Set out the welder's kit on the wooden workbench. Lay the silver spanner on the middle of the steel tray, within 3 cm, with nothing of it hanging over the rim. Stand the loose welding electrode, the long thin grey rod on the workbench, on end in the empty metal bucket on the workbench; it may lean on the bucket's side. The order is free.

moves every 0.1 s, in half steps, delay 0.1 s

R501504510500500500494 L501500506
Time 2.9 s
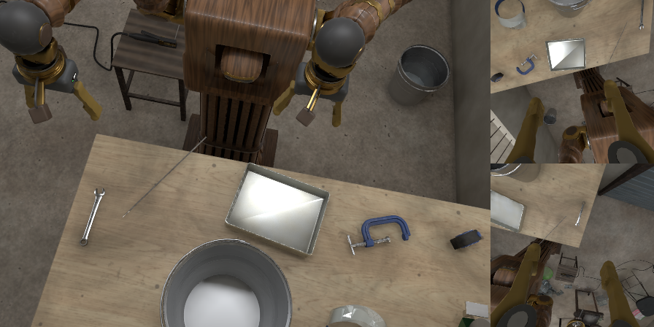C566 R437686356500600500401500516100e456659428 L550686359500600500401500515100e592651424

R501512506498500500500
R498532498498500500491 L501498504
R493560491496500501500
R487586482494500501494
R484610476494500501500
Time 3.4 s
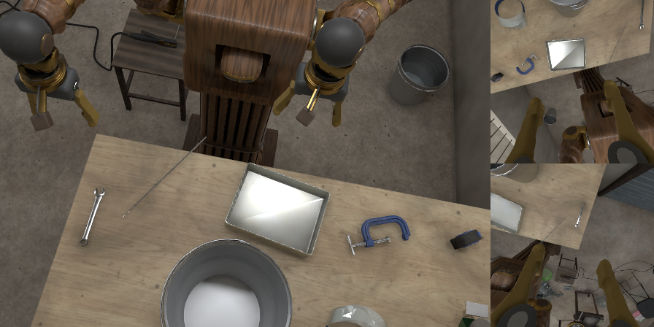C566 R437691354500600499401500516085e456658429 L550686359500600500401500516100e592651424

R483626470492500501494
R481634466492500501500
R481638464492500501494
R481638466492500501500
R481640466492500503494
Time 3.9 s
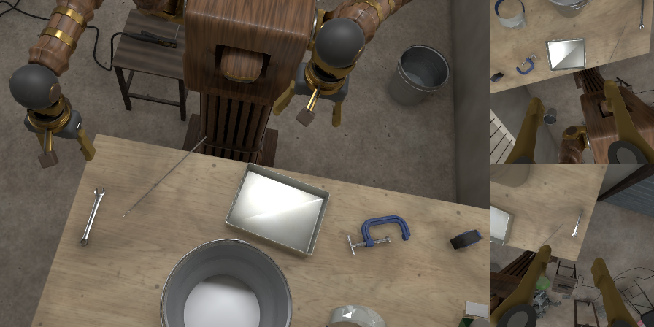C566 R433717346499600495401500516070e454659428 L550686359500600500401500516100e592651424

R481640466492500503500
R481640466492500501494
R481640464490500501500
R481638464490500501494
R481638464
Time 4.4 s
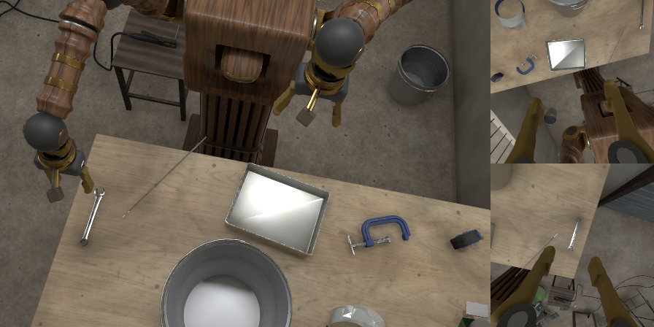C566 R429746338498599490401500516054e451666420 L550686359500600500401500516100e592651424

R481638466492500501494
R481640466492500501500
R479640467490502501500
R479640467490502503500
R481638466
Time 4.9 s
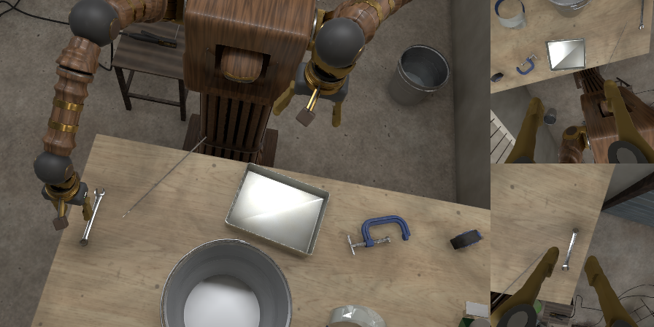C566 R424774330498599485401500516045e446680408 L550686359500600500401500516100e592651424

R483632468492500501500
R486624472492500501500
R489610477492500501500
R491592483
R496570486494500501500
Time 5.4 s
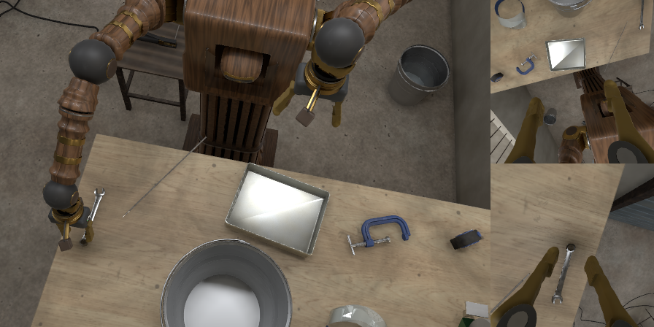C566 R421800323497598481401500516045e442699398 L550686359500600500401500516100e592651424

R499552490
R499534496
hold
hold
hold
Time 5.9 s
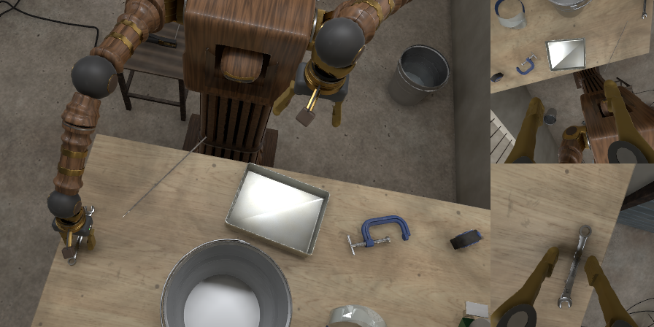C566 R420809321497598479401500516045e441709395 L550686359500600500401500516100e592651424

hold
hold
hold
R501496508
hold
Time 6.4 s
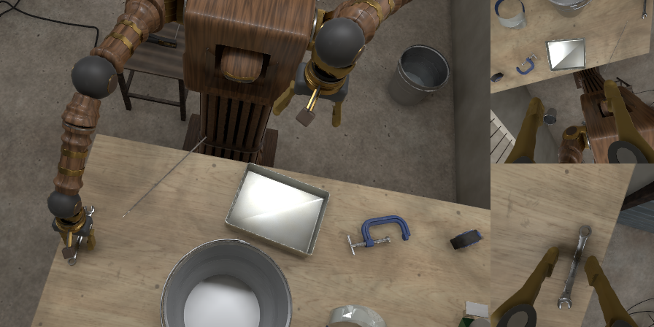C566 R420809321497598479401500516045e441709395 L550686359500600500401500516100e592651424

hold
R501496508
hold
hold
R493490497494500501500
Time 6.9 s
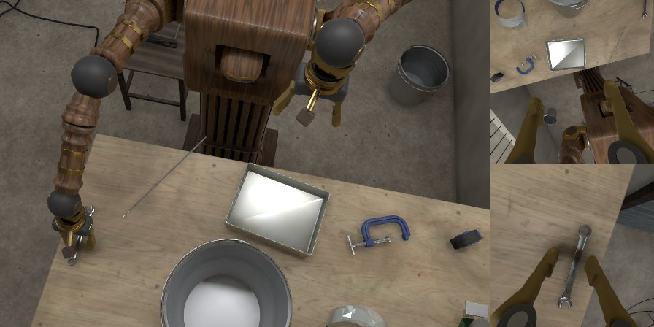C566 R420809321496598479401500516045e441709396 L550686359500600500401500516100e592651424

R486484484490500501500
R481484466482502503500
R479490457476502503500
R483496456476502503500
R486500462478502503500
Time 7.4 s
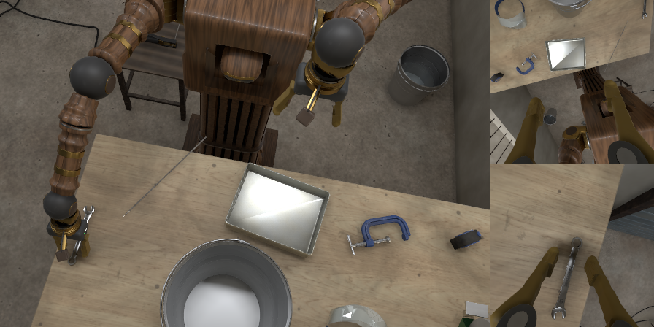C566 R417807314495595469401500517045e440712396 L550686359500600500401500516100e592651424

R492500471482502503500
R495500482486502504500
R497498492
hold
hold
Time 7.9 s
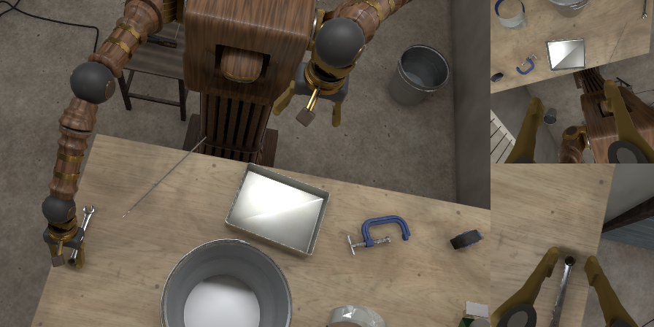C566 R415808308493592460402500518045e439715395 L550686359500600500401500516100e592651424

hold
hold
hold
R506504515502500498493
R506510515
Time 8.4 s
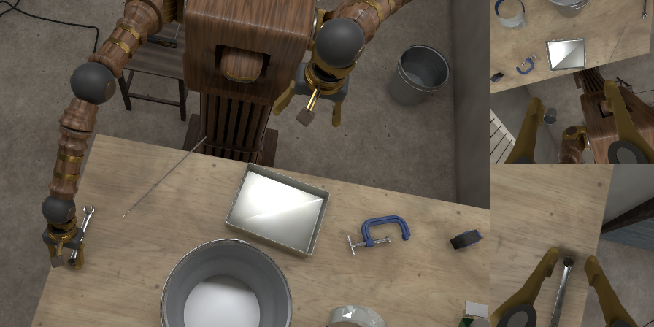C566 R415807307492591460402500518043e439715395 L550686359500600500401500516100e592651424

R505514518
R505518518
R505516518
R507518517
R507518517
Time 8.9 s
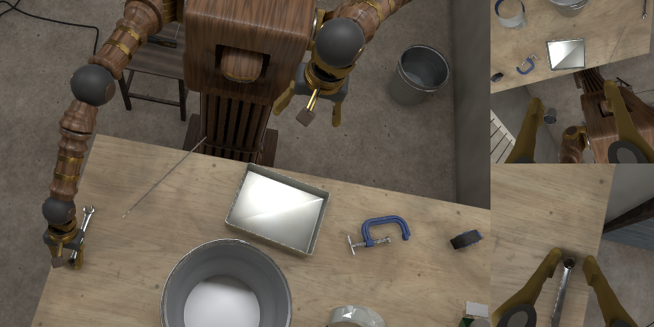C566 R415809307493591460402500518038e439717395 L550686359500600500401500516100e592651424

R507518517
R507516517
R507514519
R507514519
R505516519
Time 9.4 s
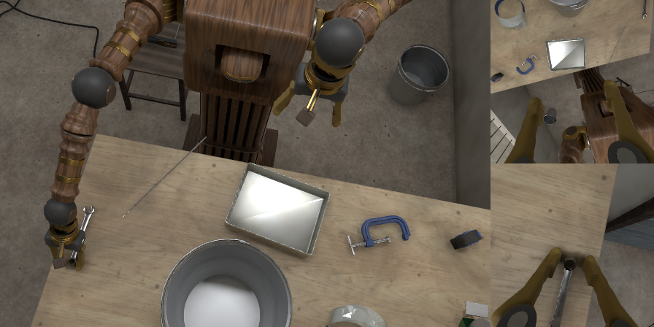C566 R415812307493591460402500518038e439719395 L550686359500600500401500516100e592651424

R505516519
R507504519 L501502504
L501502504
hold
hold
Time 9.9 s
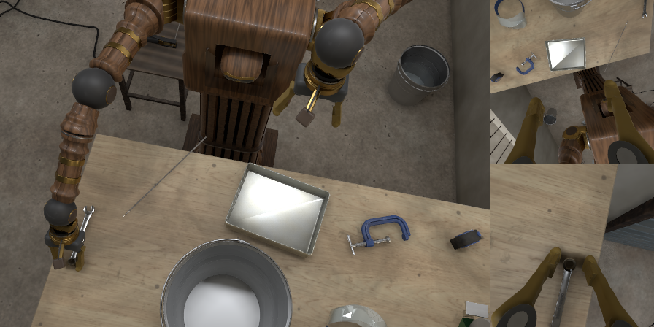C566 R415812307493591460402500518038e439720395 L550686359500600500401500516100e592651424

hold
hold
R505510519
R505514521504500499462
hold
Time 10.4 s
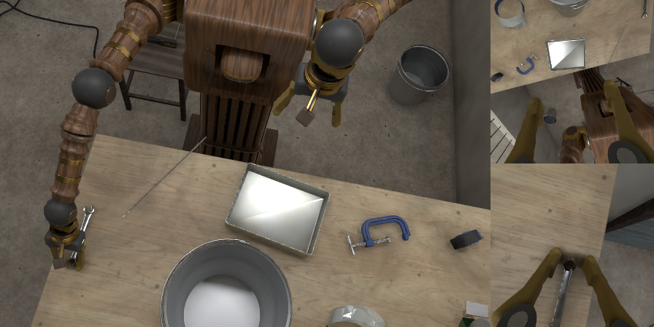C566 R415812307493591459402500518033e439720395 L550686359500600500401500516100e592651425

hold
hold
hold
hold
R509510521
